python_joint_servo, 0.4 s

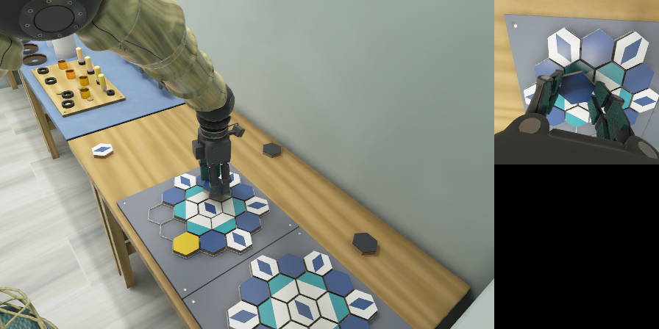R joints 139 29 17 107 -49 -46 51, 724 -299 870, 1 0 -100, -32 -95 0, 55. Torso joints 546. Base. Camera 304 -825 1488, 55 54 -64, 74 -67 6
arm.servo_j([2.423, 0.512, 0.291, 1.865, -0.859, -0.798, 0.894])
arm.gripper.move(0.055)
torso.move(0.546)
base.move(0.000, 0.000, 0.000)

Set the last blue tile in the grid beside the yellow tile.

arm.servo_j([2.552, 0.570, 0.204, 2.083, -0.968, -0.737, 0.859])
arm.gripper.move(0.053)
